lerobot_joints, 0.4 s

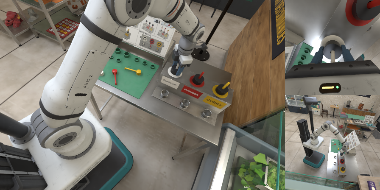R joints 6 34 93 0 53 26, 632 -60 152, 0 0 -100, -53 -85 0, 51. Torso joints 445. Base. Camera 124 -259 687, 41 32 -85, 72 -69 9
{"j1.pos": 5.8, "j2.pos": 33.9, "j3.pos": 92.9, "j4.pos": -0.3, "j5.pos": 52.9, "j6.pos": 26.2, "grip.pos": 46, "t1.pos": 445.4, "forward.pos": 0.0, "left.pos": 0.0, "turn_left.pos": 0.0}

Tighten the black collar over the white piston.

{"j1.pos": 5.6, "j2.pos": 33.8, "j3.pos": 93.1, "j4.pos": -0.3, "j5.pos": 53.0, "j6.pos": 78.7, "grip.pos": 37, "t1.pos": 445.4, "forward.pos": 0.0, "left.pos": 0.0, "turn_left.pos": 0.0}
